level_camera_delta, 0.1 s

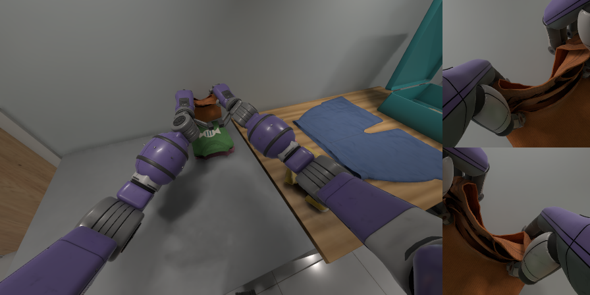R -34 334 605, -35 63 70, -34 -78 53, 5, tips 16 39 123, 21 60 124, 4 60 124, -12 57 122. L -139 334 565, -19 63 76, 8 78 -62, 5, tips 16 -41 123, 21 -60 125, 4 -61 125, -13 -57 122. Base. Head -11 47. Camera 1284, 0 73 68, 100 0 0

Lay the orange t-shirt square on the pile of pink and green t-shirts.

R501504499500500500495t501506498i500496498m500498499r500500500 L501505499500500500495t500495498i500505498m500502499r500500500 B500500500 E501500
